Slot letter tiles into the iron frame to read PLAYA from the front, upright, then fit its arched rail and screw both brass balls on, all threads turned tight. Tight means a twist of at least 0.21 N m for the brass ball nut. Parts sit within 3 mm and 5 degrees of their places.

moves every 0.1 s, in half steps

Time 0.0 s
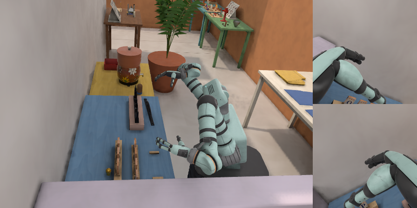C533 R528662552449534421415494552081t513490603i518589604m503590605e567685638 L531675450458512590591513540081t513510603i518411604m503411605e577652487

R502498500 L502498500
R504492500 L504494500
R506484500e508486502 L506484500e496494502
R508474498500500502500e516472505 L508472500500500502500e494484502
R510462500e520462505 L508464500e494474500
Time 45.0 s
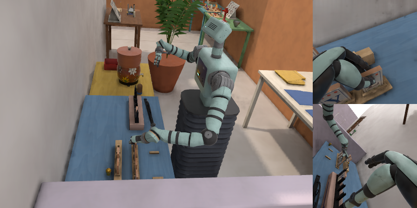C533 R522697680488585448481447417081t513490603i518589604m503590605e595698736 L494758531494586551599500512010t513473604i518451605m503451605e590707494

Lt500498500i500505500m500501500
Lt500501500i500506500
Lt500495499i500502499m500502499
Lt501489497i499505497m501504498
Lt502483495i499507496m501505498
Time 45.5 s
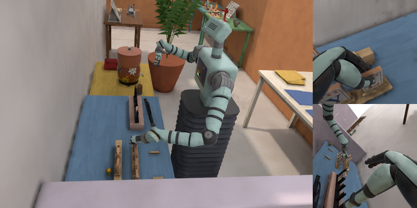C533 R522697680488585448481447417081t513490603i518589604m503590605e595698736 L494758531494586551599500512007t513473605i518453605m503453605e590707494

L502484501t502485495
L502462501i500509497m500506498
L502436499
L502414499
L502400501
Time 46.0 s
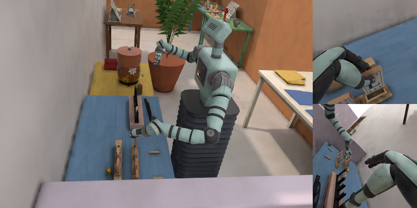C533 R522697680488585448481447417081t513490603i518589604m503590605e595698736 L494743531494586551599500512006t513472604i519453606m503453606e590701490

L502394501
L501398511
L500404531
L501424556
L500452581
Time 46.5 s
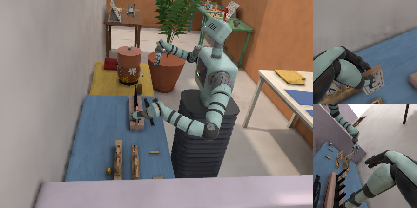C533 R522697680488585448481447417081t513490603i518589604m503590605e595698736 L494719541494586551599500512006t513472604i519453606m503453606e586689485

L498474595
L498488601
L500494602
L501494600
L500494602e448532560
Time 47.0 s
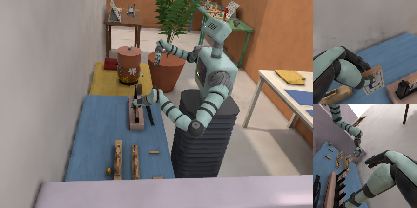C533 R522697680488585448481447417081t513490603i518589604m503590605e595698736 L492717569494586551599500512006t513472604i519453606m503453606e571695496

L500496602
L501496600
L499496599
L499496599
L501496600
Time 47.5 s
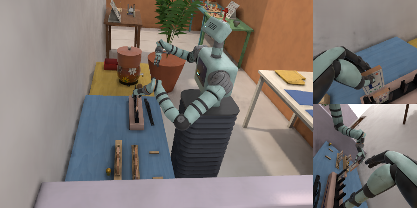C533 R522697680488585448481447417081t513490603i518589604m503590605e595698736 L491717598494586551599500512006t513472604i519453606m503453606e557702516

L501508592
L501532577
L502548552
L503548520
L504534499
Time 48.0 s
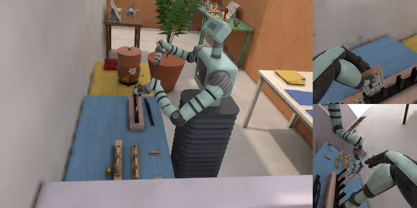C533 R522697681488585448481447418081t513490603i518589604m503590605e595698736 L490727614494586551599500512006t513472604i519453606m503453606e553707531

L504514495
hold
hold
hold
L501504498497502503500
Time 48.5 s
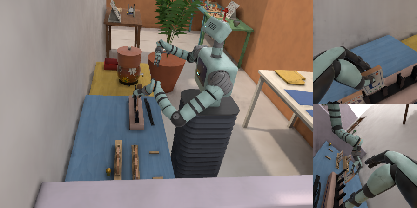C533 R522697681488585448481447418081t513490603i518589604m503590605e595698736 L490729613494586551599500512006t513472604i519453606m503453606e554708531

L499512496496502507500
L499522496
L501530496499500502500
L502534499
L502534499
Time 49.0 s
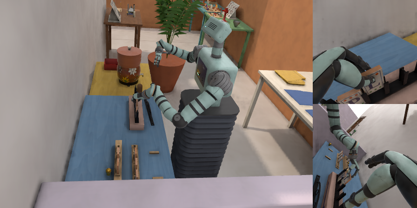C533 R522697680488585448481447418081t513490603i518589604m503590605e595698736 L490737613492587549599504511006t513472604i519453606m503453606e557711531

L502534499e506506500
L504532499t500487496m500506497
L503526497
L503518497
hold
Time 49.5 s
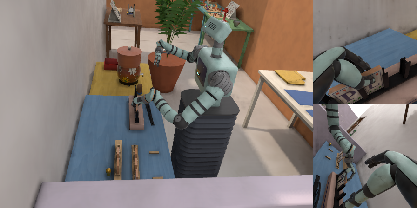C533 R522697680488585448481447418081t513490603i518589604m503590605e595698736 L490745613492586549599503511006t513472605i519453606m503453605e559713531

L502498499
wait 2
Lt500490497i499507497m501505498
Lt500497499i500502499m500502499
Lt500501500i500499500m500499500
Lt500501500i500499500m500498500
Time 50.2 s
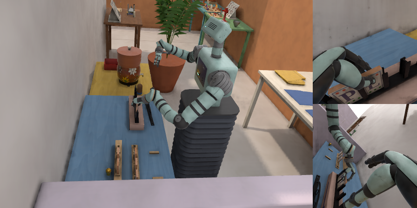C533 R522697680488585448481447418081t513490603i518589604m503590605e595698736 L490745613492586549599504511009t513474605i519452606m503452606e559713531

Lt500501500i500498500m500498500
Lt500502500i500498500m500497500
Lt500505500i500493500m500493500
Lt500510500i500488500m500488500
Lt500508500i499489500
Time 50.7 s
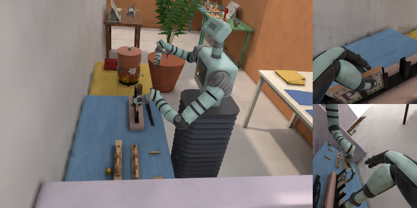C533 R522697681488585448481447418081t513490603i518589604m503590605e595698736 L490745613491586549599504511025t512481605i519443606m503443606e559713531

Lt500504500
hold
hold
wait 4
L502492499
L502474499
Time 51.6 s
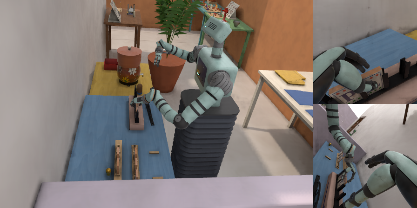C533 R522697681488585448481447418081t513490603i518589604m503590605e595698736 L490744613491587549599504511032t512483605i518439606m503439606e559713531

L501452496
L499428487
L497416472e478466475
L492438441
L487468413
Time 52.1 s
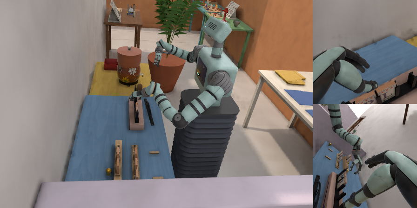C533 R522697681488585448481447418081t513490603i518589604m503590605e595698736 L488727604491586549599504511032t512483605i518439606m503439606e556706525

L487488401501502498500
L486496396
L483498398502500499500
L485500398
L485500398
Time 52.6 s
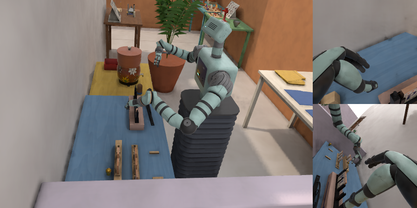C533 R522697680488585448481447418081t513490603i518589604m503590605e595698736 L484727575493586551599502510032t512483605i518439606m503439606e564700506

L485500398
L485500398501500498500
L485500398
L483500399
L485500398
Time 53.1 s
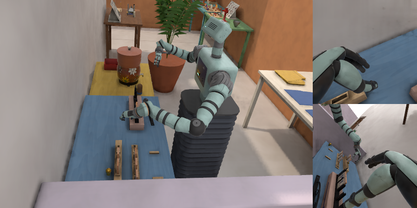C533 R522697680488585448481447418081t513490603i518589604m503590605e595698736 L480728547493586551599502510032t512483605i518439606m503439606e571692493

L485500398
L485500400502500499500
L485500398
L485500400
L485498400
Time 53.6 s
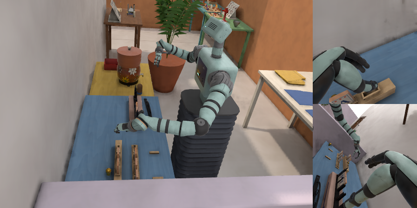C533 R522697680488585448481447417081t513490603i518589604m503590605e595698736 L475729518494585552600501510032t512483605i518439606m503439606e574687489

L485502400
L486516404
L487534415501498498500
L493558450
L499574483498500499500
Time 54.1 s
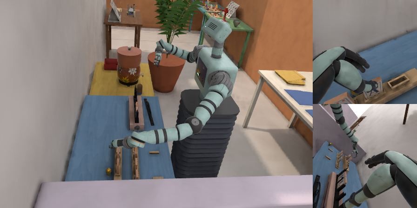C533 R522697680488585448481447417081t513490603i518589604m503590605e595698736 L472739498495584554599500510032t512483605i518439606m503439606e567690495

L501564498
L503544503
L504520501
L502504501
hold
hold
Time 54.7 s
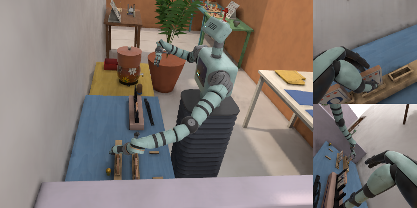C533 R522697680488585448481447417081t513490603i518589604m503590605e595698736 L472748498495585553599500510032t512483605i518439606m503439606e564694500

Lt500496500i500504500m500504500
Lt500493500i500506500m500506500
Li500506500
Lt500494500i500507500m500506500
Lt500495500i500506500m500506500
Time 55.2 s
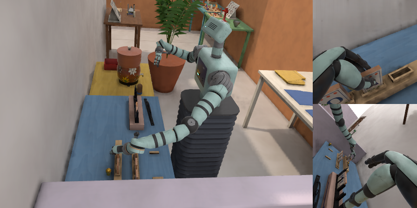C533 R522697680488585448481447417081t513490603i518589604m503590605e595698736 L472748498495585553599500510017t513475605i518446606m503446606e564694500

Lt500495500i500507500m500506500
Lt500495500i500507500m500506500
Lt500494500i500507500m500506500
Lt500499499i500502499m500506499
Lt501493498i500505498m501502499
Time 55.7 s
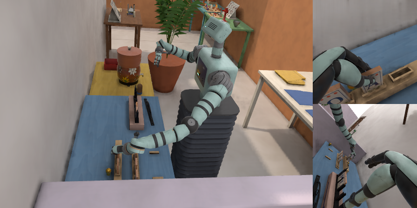C533 R522697680488585448481447417081t513490603i518589604m503590605e595698736 L472747498495585553599500510008t512473605i518453606m503453606e564694500

Lt501487496i499507497m501502498
Lt502482494i499510496m501503497
L502492501t501484494m500504497
L502472501i500511496m500506498
L502446499m500506498
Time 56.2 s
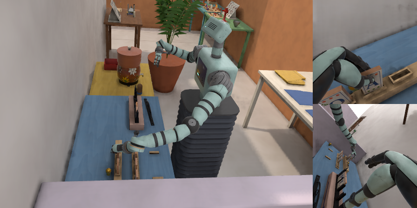C533 R522697680488585448481447417081t513490603i518589604m503590605e595698736 L472744498495585552599500510006t512471604i518453606m503452606e565693499

L502420499t502485495i499511496
L503400503
L505394512
L506402524e515454469
L510432559
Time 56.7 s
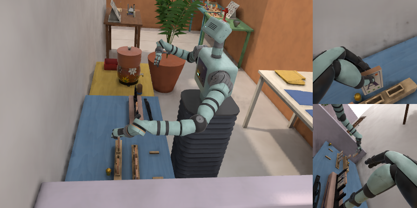C533 R522697680488585448481447417081t513490603i518589604m503590605e595698736 L473719502494585552599500511006t512471605i517453606m503452606e571683490

L514466589
L517484602
L517494607
L517498607
L518498605
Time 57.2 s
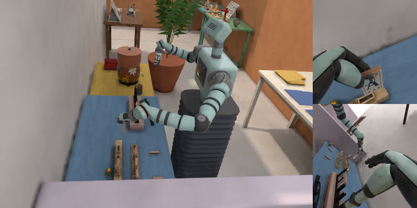C533 R522697680488585448481447417081t513490603i518589604m503590605e595698736 L476716531495585552599500511006t512471605i517453606m503452606e573681488

L518496605
L516496604
L516498604
L518496605
L518496605
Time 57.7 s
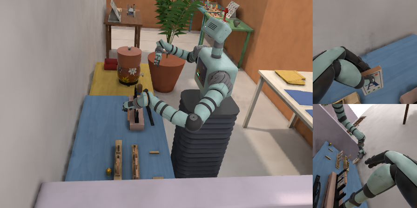C533 R522697680488585448481447417081t513490603i518589604m503590605e595698736 L480717561495585552599500510006t512471605i517453606m503452606e566684493

L518496605
L518496605
L516496604
L517498602
L519498603
